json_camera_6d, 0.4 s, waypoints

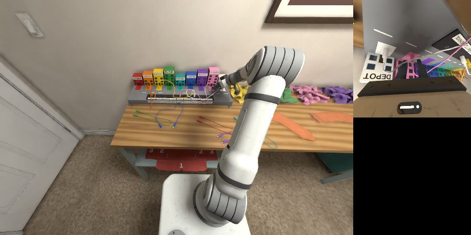R 281 -221 848, -39 8 92, -79 48 -38, 26. Base. Camera 578, 0 -65 -76
{"arm": {"position": [0.281, -0.221, 0.848], "rotation": [0.467, 0.875, 0.128, -0.792, 0.479, -0.380], "gripper": 0.026}, "base": [0.000, 0.000, 0.000]}

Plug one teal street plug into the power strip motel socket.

{"arm": {"position": [0.324, -0.215, 0.762], "rotation": [0.053, 0.998, 0.020, -0.930, 0.056, -0.363], "gripper": 0.030}, "base": [0.000, 0.000, 0.001]}
